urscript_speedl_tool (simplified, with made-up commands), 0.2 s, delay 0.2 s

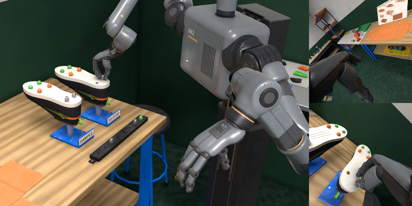R -184 782 1603, -1 100 -1, -86 0 50, 9, tips 16 32 124, 24 56 125, 6 59 125, -13 40 64. L 143 595 751, 0 100 0, 89 0 45, 96, tips 17 13 122, 29 -106 123, 6 -107 125, -18 -107 121. Base. Camera 978, 2 49 87, 100 -5 0

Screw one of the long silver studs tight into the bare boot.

right: speedl(in_tool([-0.002, 0.005, 0.000, 0.00, 0.02, 2.25]), a=5)
right: rq_move(255)
right: set_thumb([0.000, 0.011, 0.000])
right: set_index([0.000, -0.006, 0.000])
right: set_middle([0.000, 0.000, 0.000])
right: set_ring([0.000, 0.000, -0.008])
left: speedl(in_tool([0.000, 0.000, 0.000, 0.00, 0.00, 0.00]), a=5)
left: rq_move(0)
left: set_thumb([0.000, 0.000, 0.000])
left: set_index([0.000, 0.000, 0.000])
left: set_middle([0.000, 0.000, 0.000])
left: set_ring([0.000, 0.000, 0.000])
set_base([0.000, 0.000, 0.00])
